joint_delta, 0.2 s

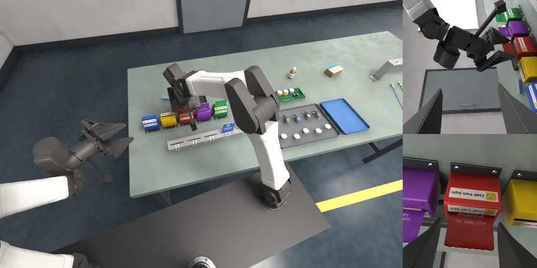R joints 22 35 85 31 105 24, 534 -141 876, 54 -7 -84, 11 99 -1, 70. L joints 7 8 148 -63 37 91, 389 94 1016, 49 -87 -3, -7 -1 -100, 69. Camera 19 -24 1493, 50 -19 -84, -35 -94 0

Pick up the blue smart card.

R500471509517500500500
